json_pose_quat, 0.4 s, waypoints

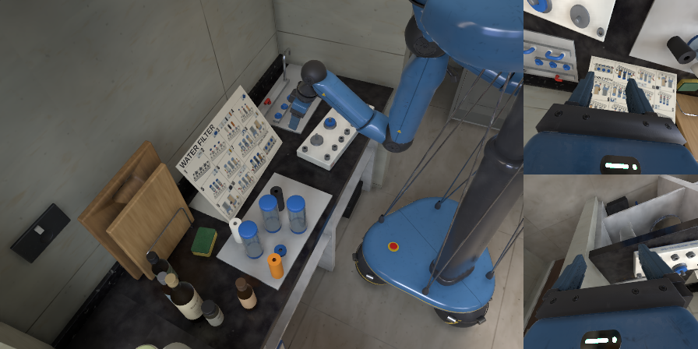R 355 -82 912, 27 13 -95, -43 90 0, 94. L 368 435 1018, 25 18 -95, -60 80 -1, 57. Base. Camera -513 856 1988, 59 -17 -79, -44 -89 -13
{"right": {"position": [0.355, -0.082, 0.912], "rotation": [0.147, -0.220, 0.964, 0.034], "gripper": 0.094}, "left": {"position": [0.368, 0.435, 1.018], "rotation": [0.147, -0.314, 0.937, 0.047], "gripper": 0.057}, "base": [0.000, 0.000, 0.000]}

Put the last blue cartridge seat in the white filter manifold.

{"left": {"position": [0.272, 0.542, 1.021], "rotation": [0.155, -0.373, 0.913, 0.063]}, "base": [0.000, 0.000, -0.001]}
